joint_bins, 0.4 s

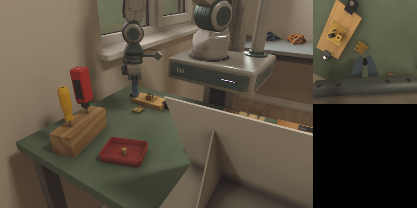R joints 24 33 -4 139 15 8 4, 348 -154 85, 0 0 -100, 72 69 0, 11. Torso joints 600. Base. Camera 919 385 426, -71 -55 -45, -61 79 -1

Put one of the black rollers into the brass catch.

127 128 129 130 130 126 130 17 128 128 128 128
